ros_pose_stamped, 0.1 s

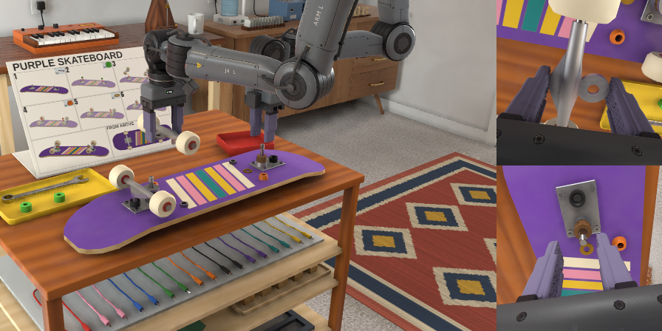R 261 -27 870, 0 -1 -100, -88 48 -1, 40. L 455 130 893, 0 0 -100, 49 87 0, 64. Base. Camera -157 1337 1411, 29 -87 -40, -94 -33 4
right_pose: {position: {x: 0.2608, y: -0.0273, z: 0.8701}, orientation: {x: -0.508, y: 0.861, z: -0.003, w: 0.000}}
right_gripper: {position: 0.0396}
left_pose: {position: {x: 0.4548, y: 0.1300, z: 0.8931}, orientation: {x: 0.253, y: 0.968, z: 0.001, w: 0.001}}
left_gripper: {position: 0.0638}
base: {forward: 0.0000, left: 0.0000, turn_left: 0.000}

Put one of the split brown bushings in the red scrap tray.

right_pose: {position: {x: 0.2587, y: -0.0238, z: 0.8701}, orientation: {x: -0.509, y: 0.861, z: -0.001, w: 0.000}}
left_pose: {position: {x: 0.4544, y: 0.1297, z: 0.8940}, orientation: {x: 0.252, y: 0.968, z: 0.001, w: 0.001}}
left_gripper: {position: 0.0538}
